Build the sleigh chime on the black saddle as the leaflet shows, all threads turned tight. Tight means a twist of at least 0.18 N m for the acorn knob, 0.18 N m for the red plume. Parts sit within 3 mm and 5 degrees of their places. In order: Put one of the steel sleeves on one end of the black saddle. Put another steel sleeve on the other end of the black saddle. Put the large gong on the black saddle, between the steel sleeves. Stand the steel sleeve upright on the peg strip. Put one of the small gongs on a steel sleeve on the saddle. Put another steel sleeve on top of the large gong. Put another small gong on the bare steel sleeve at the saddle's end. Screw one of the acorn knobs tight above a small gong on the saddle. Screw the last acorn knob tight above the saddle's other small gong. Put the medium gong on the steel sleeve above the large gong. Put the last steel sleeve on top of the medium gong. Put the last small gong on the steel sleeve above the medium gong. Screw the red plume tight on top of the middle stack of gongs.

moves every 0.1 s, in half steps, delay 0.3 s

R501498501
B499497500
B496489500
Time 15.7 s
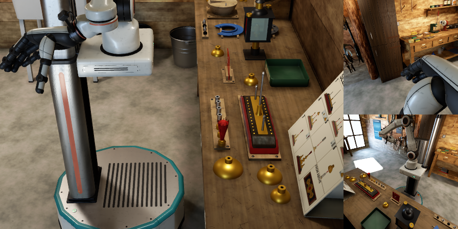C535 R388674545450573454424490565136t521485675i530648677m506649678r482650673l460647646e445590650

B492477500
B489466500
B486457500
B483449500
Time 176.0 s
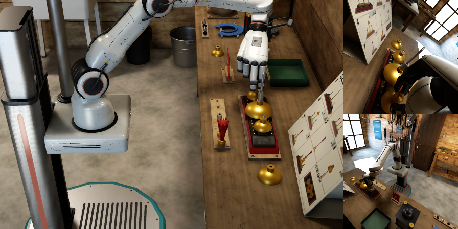C535 R574733630499600500483500401030t522540677i534591678m509592678r485559584l469558576e480648629

R496496498501410499500r500500503
R496496498501410499500r500500502
R497496497502416496500l501499501
R496496496502426496500
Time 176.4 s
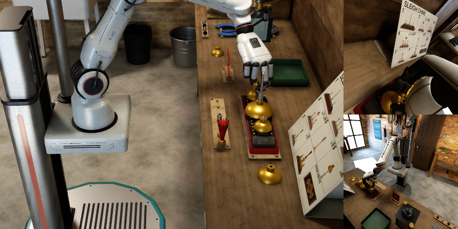C535 R574734630499600500549500413031t522540677i533592678m509592678r486557592l469557583e462635623

R496496496501434499500
R497496497501444499500
R499496496503454497500
R499496496503462497500
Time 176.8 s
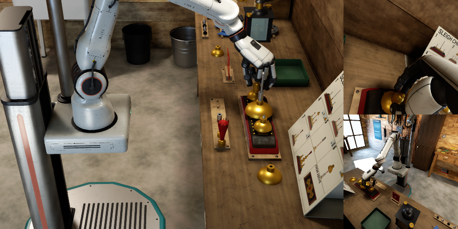C535 R574734630499600499591501458031t522540677i533592678m509592678r486557594l470556585e450629615

R499496496501464499500
R499496496500464500500
R499498496501464499500
R499498496501464499500
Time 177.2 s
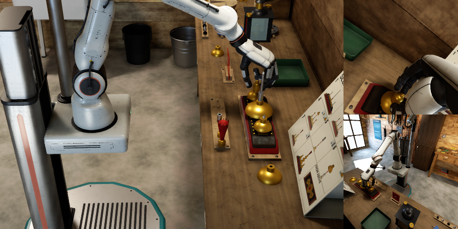C535 R574734630499600500600501493031t522540677i533592678m509592678r486557594l470555585e447628612

R499498499500464500500
R499498499501462501500
R499500499503464500500
R500498497503458500500
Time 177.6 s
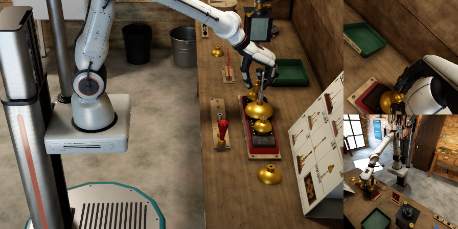C535 R574733630500600499598500520031t522540677i533592678m509592678r486557594l470555585e448628610

R499498499501450501500
R499496499503446500500
R499498499503440500500
R499500499501430501500
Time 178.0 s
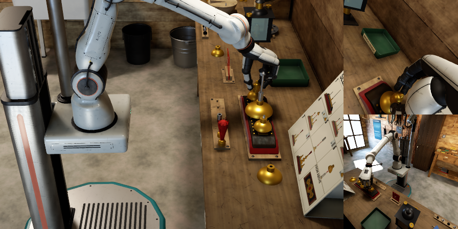C535 R574733630500600499588501548031t522540677i533592678m509592678r486557594l470555585e452629608

R499500499501422501500
R500500497501416501500
R500500497500412503500
R499500499500410506500
